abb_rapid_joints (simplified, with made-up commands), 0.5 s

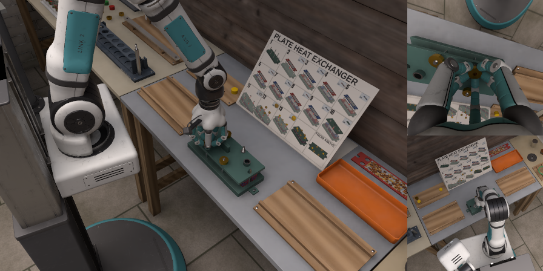R joints 4 10 139 0 31 -68, 399 -26 94, 0 0 -100, 44 90 0, 22, tips 0 -20 146, 18 -5 147, 11 15 147, -11 15 147, -18 -6 146. Torso joints 667. Base. Camera 50 -701 886, 31 63 -71, 90 -43 2
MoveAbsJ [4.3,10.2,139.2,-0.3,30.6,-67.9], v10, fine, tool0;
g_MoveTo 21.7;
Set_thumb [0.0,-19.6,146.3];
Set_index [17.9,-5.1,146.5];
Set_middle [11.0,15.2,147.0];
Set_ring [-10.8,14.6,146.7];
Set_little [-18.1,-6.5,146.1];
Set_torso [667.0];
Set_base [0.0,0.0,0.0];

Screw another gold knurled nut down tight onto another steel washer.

MoveAbsJ [4.4,11.0,139.3,-0.3,29.7,-68.0], v10, fine, tool0;
g_MoveTo 6.8;
Set_thumb [1.0,-9.8,141.4];
Set_index [7.9,-2.1,141.5];
Set_middle [2.0,1.2,138.0];
Set_ring [-4.6,4.5,140.9];
Set_little [-6.6,-1.2,139.5];
